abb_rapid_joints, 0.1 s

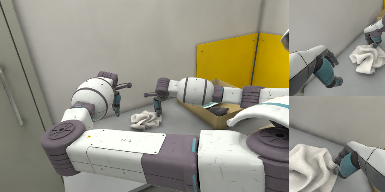R joints 95 13 -67 68 27 -82 70, 943 11 23, 0 1 -100, 94 -35 0, 5, tips 22 42 154, 30 68 155, 6 66 156. L joints 110 48 -80 83 69 -57 23, 912 277 141, 0 0 -100, -97 26 0, 50, tips 22 -23 153, 29 -93 155, 6 -93 155. Torso joints 405. Base. Camera -85 524 704, 83 -35 -44, -42 -90 -8
T_ROB_R: MoveAbsJ [94.6,12.6,-66.8,68.2,26.6,-82.0,70.4], vmax, fine, tool0;
T_ROB_R: g_MoveTo 5.1;
T_ROB_R: Set_thumb [21.7,41.5,153.8];
T_ROB_R: Set_index [29.8,68.4,155.5];
T_ROB_R: Set_middle [5.8,65.7,155.6];
T_ROB_L: MoveAbsJ [109.6,48.1,-79.7,82.9,69.4,-57.2,23.0], vmax, fine, tool0;
T_ROB_L: g_MoveTo 49.6;
T_ROB_L: Set_thumb [21.6,-22.8,153.1];
T_ROB_L: Set_index [29.5,-92.8,154.5];
T_ROB_L: Set_middle [5.8,-92.8,154.7];
Set_torso [405.4];
Set_base [0.0,0.0,0.0];

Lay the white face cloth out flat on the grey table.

T_ROB_R: MoveAbsJ [94.5,12.6,-66.8,68.2,26.6,-82.0,70.4], vmax, fine, tool0;
T_ROB_R: g_MoveTo 0.0;
T_ROB_R: Set_thumb [22.7,56.5,149.8];
T_ROB_R: Set_index [29.8,55.4,151.5];
T_ROB_R: Set_middle [5.8,61.7,152.6];
T_ROB_L: MoveAbsJ [109.6,48.0,-79.7,82.7,69.4,-57.2,22.9], vmax, fine, tool0;
T_ROB_L: g_MoveTo 49.9;
T_ROB_L: Set_thumb [21.6,-23.2,153.1];
T_ROB_L: Set_index [29.5,-92.1,154.5];
T_ROB_L: Set_middle [5.8,-92.1,154.7];
Set_base [0.0,-0.1,0.0];
